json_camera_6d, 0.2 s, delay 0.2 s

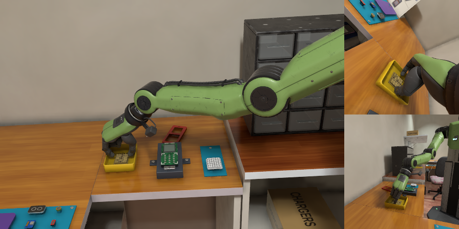R -146 110 995, 5 70 72, -100 5 2, 23, tips 15 20 125, 15 73 126, 6 43 74, -10 40 66. Base. Camera 560, -6 -89 -44
{"arm": {"position": [-0.146, 0.110, 0.995], "rotation": [0.026, 0.716, -0.698, -0.998, 0.054, 0.017], "gripper": 0.023, "thumb": [0.015, 0.020, 0.125], "index": [0.015, 0.073, 0.126], "middle": [0.006, 0.043, 0.074], "ring": [-0.010, 0.040, 0.066]}, "base": [0.000, 0.000, 0.000]}

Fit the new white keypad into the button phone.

{"arm": {"position": [-0.111, 0.073, 0.968], "rotation": [0.028, 0.724, -0.689, -0.998, 0.056, 0.019], "gripper": 0.025, "thumb": [0.014, 0.018, 0.124], "index": [0.015, 0.075, 0.126], "middle": [0.006, 0.043, 0.074], "ring": [-0.010, 0.040, 0.066]}, "base": [0.000, 0.000, 0.000]}
